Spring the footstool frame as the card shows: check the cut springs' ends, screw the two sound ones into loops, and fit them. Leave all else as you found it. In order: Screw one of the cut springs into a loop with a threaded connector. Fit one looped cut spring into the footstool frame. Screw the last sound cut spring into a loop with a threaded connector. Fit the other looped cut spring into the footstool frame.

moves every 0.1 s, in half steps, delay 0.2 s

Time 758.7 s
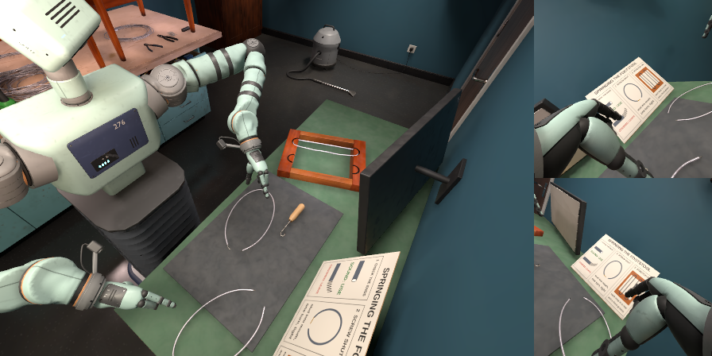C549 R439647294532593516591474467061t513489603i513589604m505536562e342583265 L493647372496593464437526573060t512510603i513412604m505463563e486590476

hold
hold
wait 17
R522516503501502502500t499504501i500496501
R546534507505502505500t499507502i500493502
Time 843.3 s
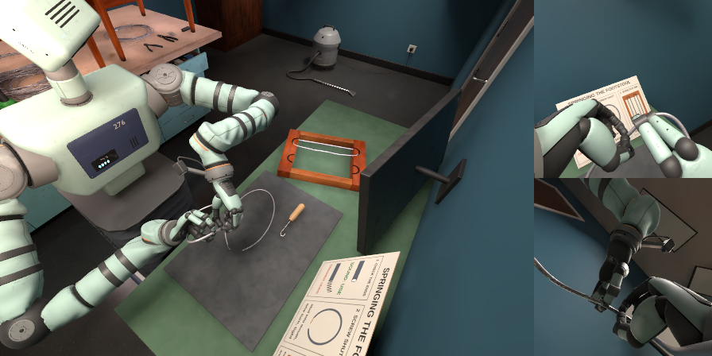C549 R472621320588496452509404525000t513535591i516544592m505538553e378645282 L475625325474585454418506557000t514467590i516457592m505463559e498609424

R500494502511512513500 L498498501495500495500
R500496502511512513500 L498498501495498495500t501491495i502510493
R498496501511512513500 L498498500493498494500e503488505
R498496501511512513500 L498498500494498492500t501494497i502508495e506464508
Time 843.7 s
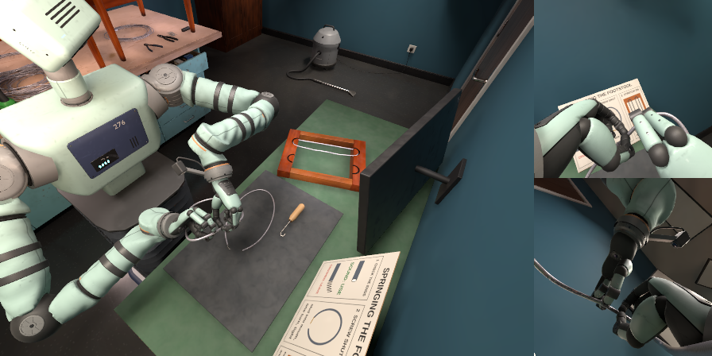C549 R472621319583509445521403516000t513535591i516544592m505538553e379648285 L475625325477584451418511556000t514467590i516457592m505463558e498610424

R500494502512512511500 L496498501496500493500t501496498i501506497e507444506
R500494502514512512500 L498498501496500493500e505430505
R500496502513512513500 L491498496495500495500m500500501e499398496
R500496502511510513500t509525478i505481484 L491498496495500495500e483350486
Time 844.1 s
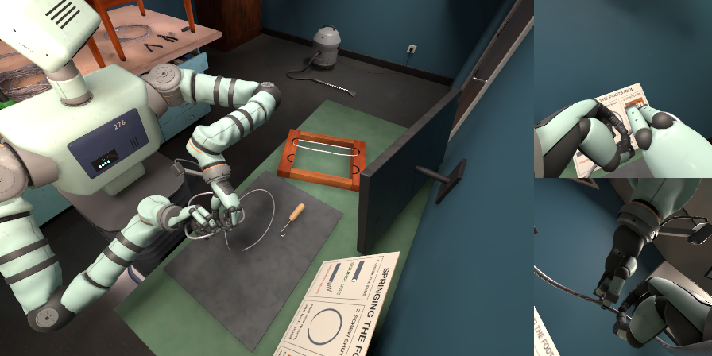C549 R472621319576522439531405505000t513535591i516544591m505538553e382652290 L475626324482583447418517555000t515467591i516456592m505463558e499602426

R500496502511510513500 L499496504497498495500t501494497i500507496
R498496501512512511500 L502492507t501493496i500507495e483434496
R500498502510510511500
Lt501491495i502509494
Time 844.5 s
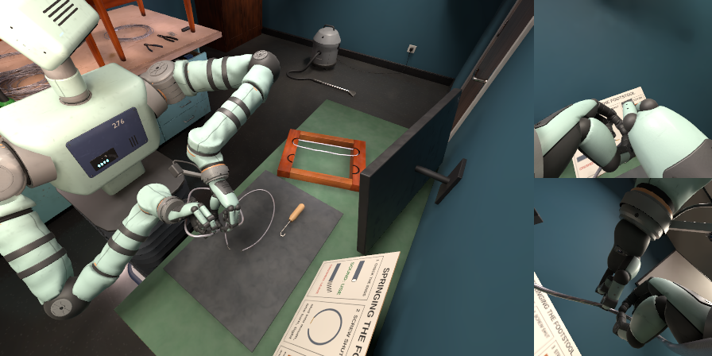C549 R472621319568535436541409494000t513535592i516544591m505538553e385654297 L475626324485581444418522553000t515468591i516456593m505463559e497579425

hold
hold
Lt501489494i502510493m500500499
Lt501491495i502508494
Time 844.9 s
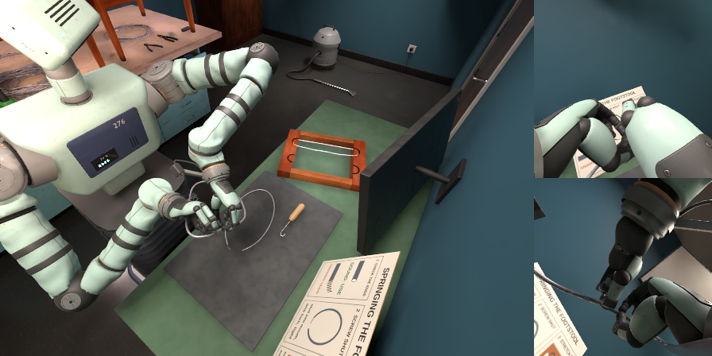C549 R472621319565539435544411490000t514535592i516544592m505538553e387656301 L476625325486582444418522553000t515468591i516457592m505463559e495574425

L498498501t500497497i500501497m500500501
Lt500504499i499493499m500500502
Lt500507500i499490500
Lt500508501i499490501m500500502
Lt500505500i499494500m500500502
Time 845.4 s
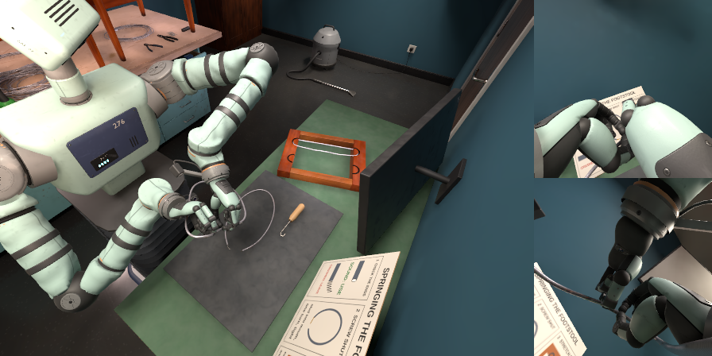C549 R472621319565539435544411490000t513535592i516544592m505538553e387656301 L476625325486582444418522553000t515469590i516453591m505463559e495574424

Li500498500
Lm500500502
L498498500505502505500m500500501
L498498500513508515500
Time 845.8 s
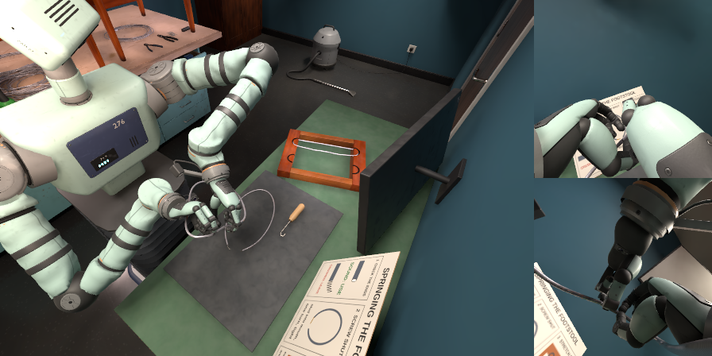C549 R472621319565539435544411490000t513535592i516544592m505538553e387656301 L476625325486582444418522553008t515475590i515446592m505463561e495574425

L498498500518514521500
L500498500520516521500
L500496498520514521500
L499496498519514523500
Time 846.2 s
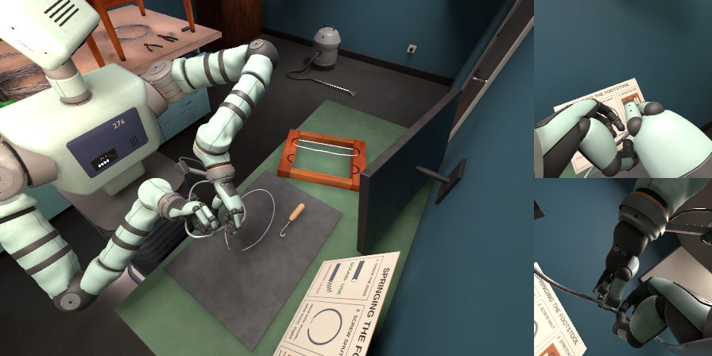C549 R472621319565539435544411490000t513535592i516544592m505538553e387656301 L475626325470585457421503562008t515475590i515446592m505463562e495571426

L498496500519516523500
L498496500520516521500
L498498500520514521500
L500498500520514521500
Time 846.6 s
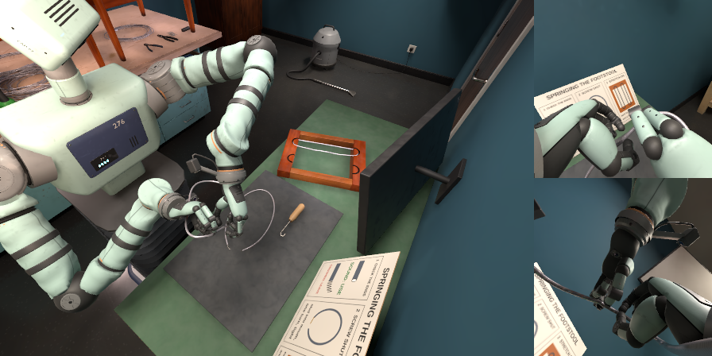C549 R472621319565539435544411490000t513535592i516544592m505538553e387656301 L475626325453584471429484568008t515475590i515446592m505463562e494569425

L498498500520516521500
Rt509525477i505481485 L498498500519516523500
L498498500519514523500
L498498500520514521500
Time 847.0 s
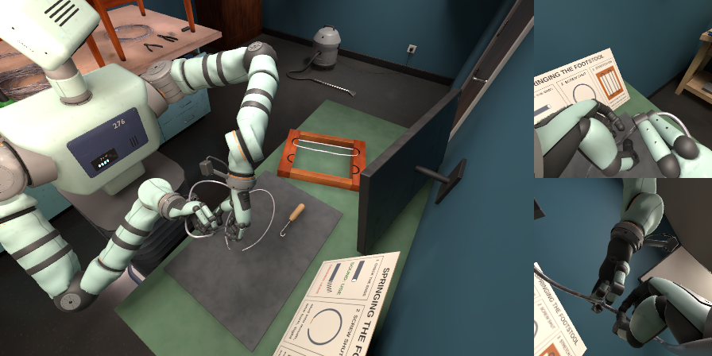C549 R472621319565539435544411490000t514535592i516544592m505538553e387656301 L475626325437577490442462572008t515475590i515446592m505463562e494572421

L498500500520516521500
L496498499518516521500
L496496499515512516500
hold
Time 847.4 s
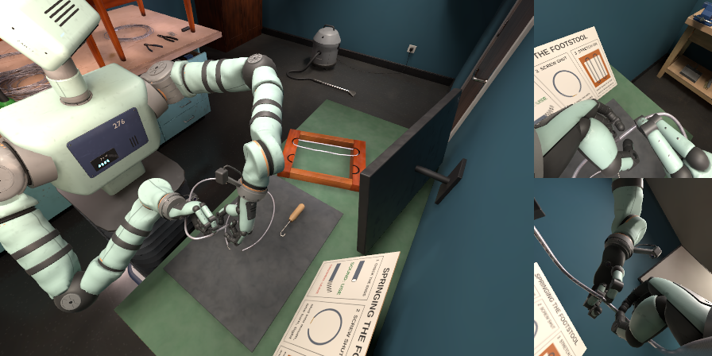C549 R472621319565539435544411490000t515535592i516544592m505538553e387656301 L474626325424565509459442570008t515475590i515446592m505463562e494576414

hold
hold
L498494501507504496500t500499500i500502499
L500492498517508490500t500496499i500504498m500500498
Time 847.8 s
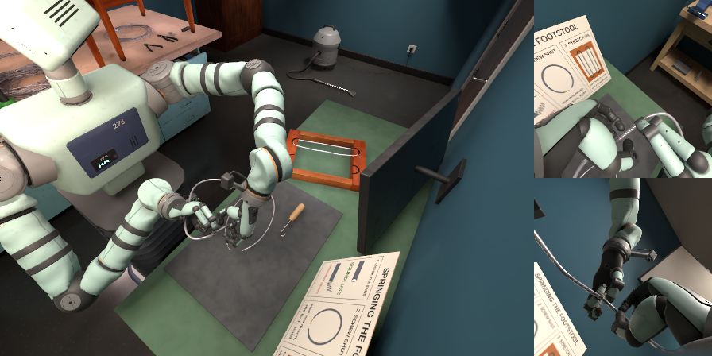C549 R472621319565539435544411490000t515535592i516544592m505538553e387656301 L474625325422560515464437569008t515475590i515446592m505463562e493578410

L499492496519510488500t500499500i500502500m499500500
L497492495517508490500i500499501m500500501
L498494500510504492500m500500501
hold
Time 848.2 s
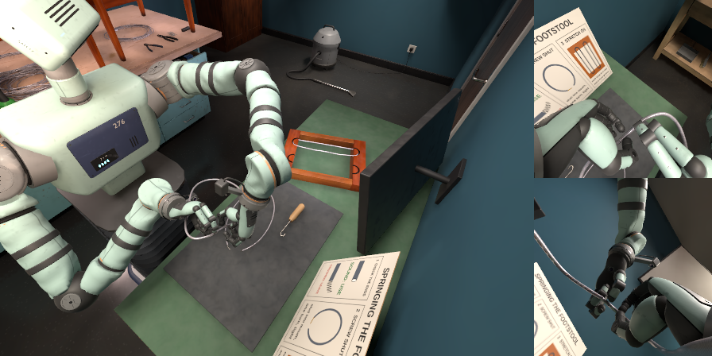C549 R472621319565539435544411490000t515535592i516544592m505538553e387656301 L475625325426563526464431563005t515473590i515448591m505463561e490575404

hold
Li500501500
hold
hold
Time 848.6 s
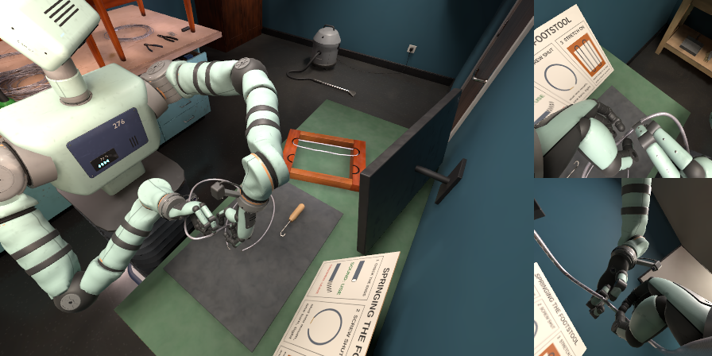C549 R472621319565539435544411490000t515535592i516544592m505538553e387656301 L475624325428564529463431562007t515474590i515446592m505463562e488573401

hold
Lt500496500i500505500
hold
Li501505500
Lt500497500i501505500
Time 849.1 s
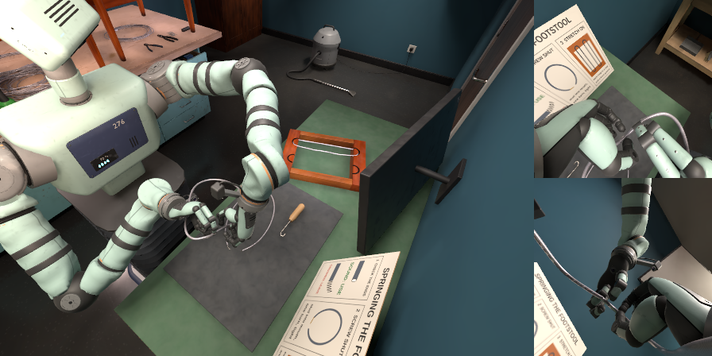C549 R472621319565539435544411490000t515535592i516544592m505538553e387656301 L475624325428564529463431562005t515474590i515448592m505463562e488573401

Li501505499
Lt500497500i500505499
Lt500497500i500501500
Lt501497498i501504498
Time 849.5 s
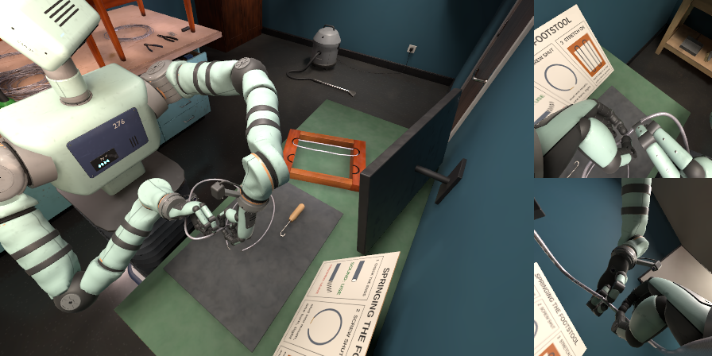C549 R472621319565539435544411490000t515535592i516544592m505538553e387656301 L475624325428564529463431562000t515470590i516455592m505464562e488573401

Lt502488492i503512491m500500498
Lt503481486i504519484m500500497
Lt503480485i504520483
Lt503479484i505520483m500500497
hold
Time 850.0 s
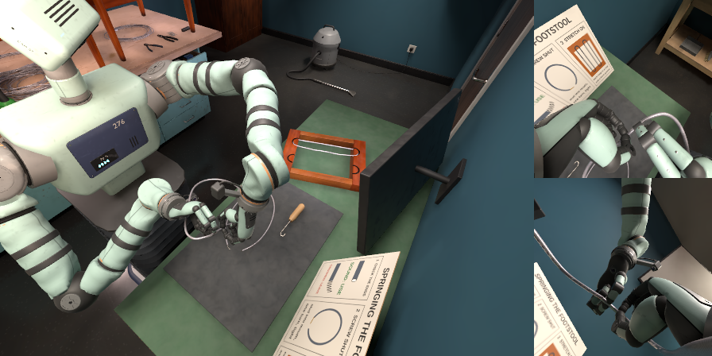C549 R472621319565539435544411490000t515535592i516544592m505538553e387656301 L475624325428564529463431562000t515468590i516456591m505463561e488573401

Lm500500497
hold
hold
Lm500500498
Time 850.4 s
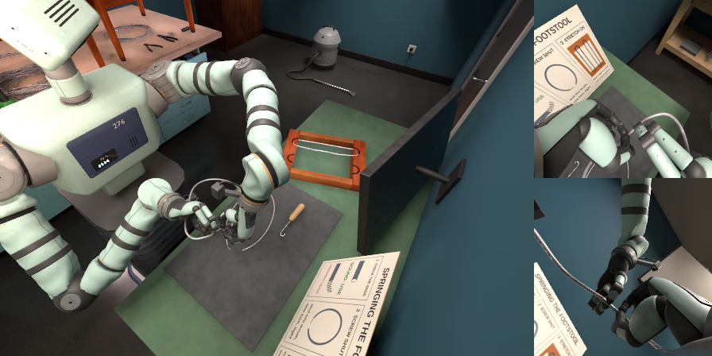C549 R472621319565539435544411490000t515535592i516544592m505538553e387656301 L475624325428564529463431562000t515467590i516456591m505463557e488573401

hold
L498500501
Lm500499498
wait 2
L495498503495498495500
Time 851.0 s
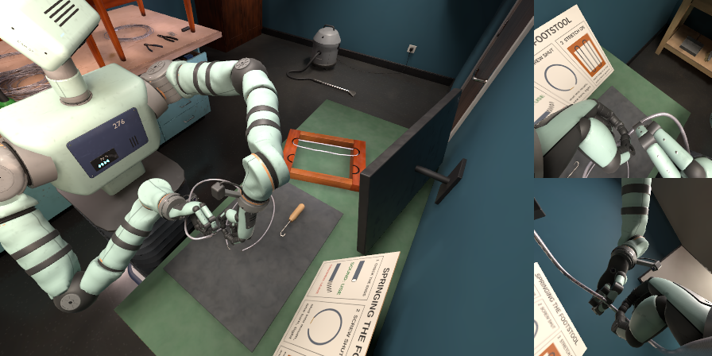C549 R472621319565539435544411490000t515535592i516544592m505538553e387656301 L475624325428564529463431562000t515467590i516457591m505463554e488573401

L495496505489496487500
L495496505485494484500
L495496505485494486500
L497496503485494486500
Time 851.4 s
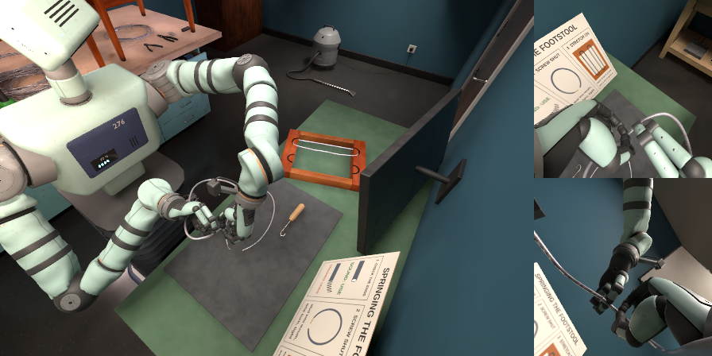C549 R472621319565539435544411490000t515535592i516544592m505538553e387656301 L475624325432570523458437565000t515467590i516456591m505462553e489572404

L497498503485494486500
L495498503485492486500
L495498503487492485500e500484518
L495496503485494484500
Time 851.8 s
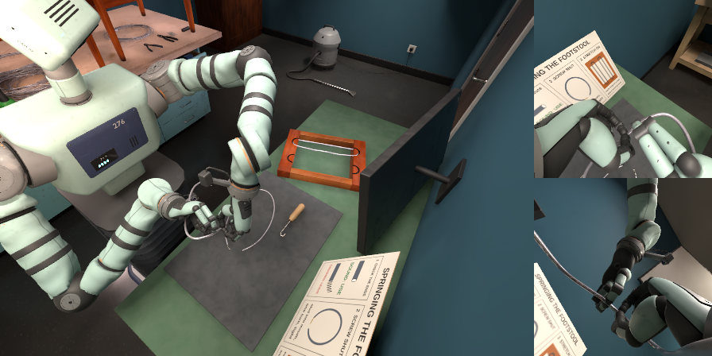C549 R472621319565539435544411490000t516535592i516544591m505538553e387656301 L475625325439579511448450569000t515467590i516457591m505462553e491570410

Rt504524479i505481483 L495496503485494486500
L496498501485494486500
L496498501485494484500
L495498503485494484500
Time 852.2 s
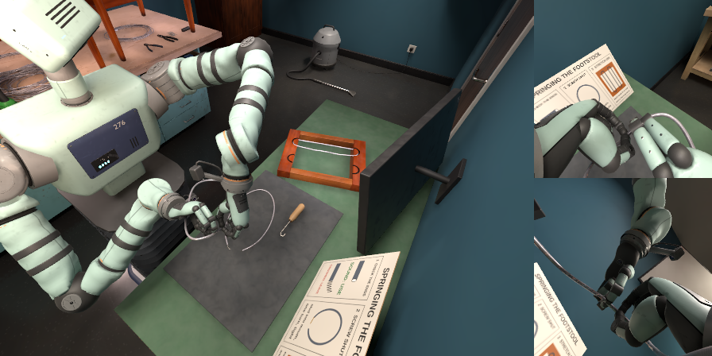C549 R472621319565539435544411490000t516535592i516543591m505538553e387657300 L475624325448585499439464571000t515467590i516457591m505462553e491567415

L495498503487494487500
Rt504523480i505481484
Rt503521483i504483487 L496498501499500498500
Rt502519486i503485489 L498498501499500498500
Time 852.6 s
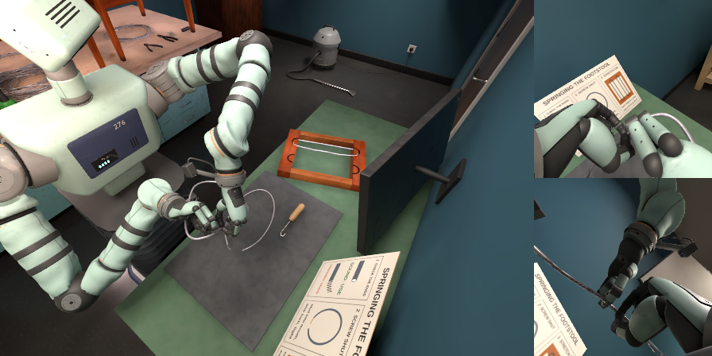C549 R472621319565539435544411490000t516535592i516543591m505538553e387657300 L475625325457590488433477571000t515467590i516457591m505462553e491564418

Rt502516489i503488492m500499501
Rt501514491i502490494m500499502
Rt500511493i501493496m500499503 L496498501
Rt500508495i501496498m500500503 Lt503484488i504516488
